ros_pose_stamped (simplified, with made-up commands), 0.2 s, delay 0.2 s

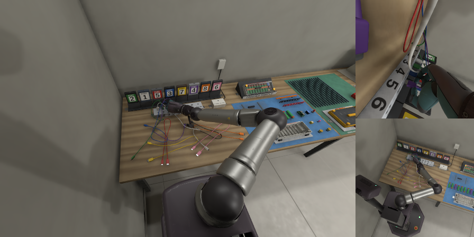R 676 46 63, 94 -2 -35, 1 100 -4, 3, tips 17 34 106, 19 58 108, 7 45 62, -10 43 55, -22 42 51. Base. Camera 15 138 762, 60 -12 -79, -19 -98 0
pose: {position: {x: 0.6755, y: 0.0456, z: 0.0633}, orientation: {x: -0.006, y: 0.820, z: -0.017, w: 0.571}}
gripper: {position: 0.0026}
thumb: {thumb_x: 0.0171, thumb_y: 0.0339, thumb_z: 0.1058}
index: {index_x: 0.0186, index_y: 0.0577, index_z: 0.1081}
middle: {middle_x: 0.0067, middle_y: 0.0455, middle_z: 0.0624}
ring: {ring_x: -0.0098, ring_y: 0.0431, ring_z: 0.0553}
little: {little_x: -0.0222, little_y: 0.0424, little_z: 0.0507}
base: {forward: 0.0000, left: 0.0000, turn_left: 0.000}

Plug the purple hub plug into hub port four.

pose: {position: {x: 0.6715, y: 0.0455, z: 0.0615}, orientation: {x: -0.008, y: 0.821, z: -0.018, w: 0.571}}
gripper: {position: 0.0000}
thumb: {thumb_x: 0.0205, thumb_y: 0.0559, thumb_z: 0.0925}
index: {index_x: 0.0229, index_y: 0.0361, index_z: 0.0929}
middle: {middle_x: 0.0067, middle_y: 0.0455, middle_z: 0.0620}
ring: {ring_x: -0.0099, ring_y: 0.0434, ring_z: 0.0552}
little: {little_x: -0.0219, little_y: 0.0423, little_z: 0.0509}
base: {forward: -0.0001, left: -0.0001, turn_left: 0.000}
